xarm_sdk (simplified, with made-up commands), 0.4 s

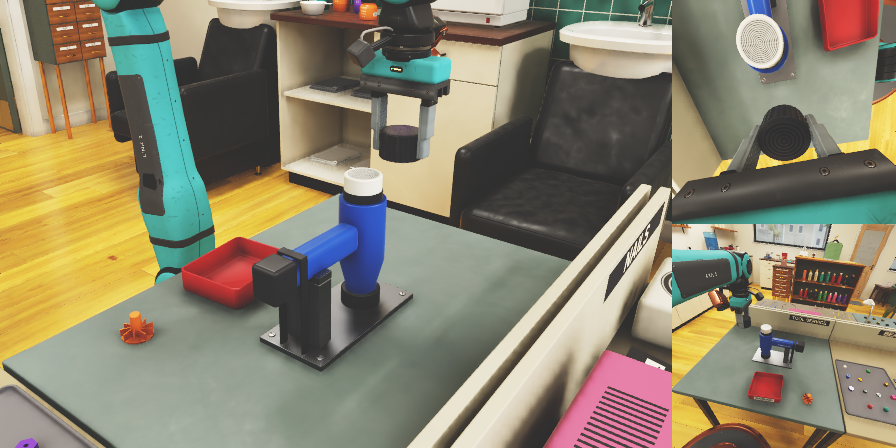R 502 -24 206, 0 -1 -100, -100 4 0, 58. Camera 870 -782 477, -48 77 -42, 85 53 1
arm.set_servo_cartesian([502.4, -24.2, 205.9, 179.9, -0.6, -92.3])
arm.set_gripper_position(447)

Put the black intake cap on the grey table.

arm.set_servo_cartesian([502.8, 4.9, 126.7, 180.2, 0.1, -143.7])
arm.set_gripper_position(372)
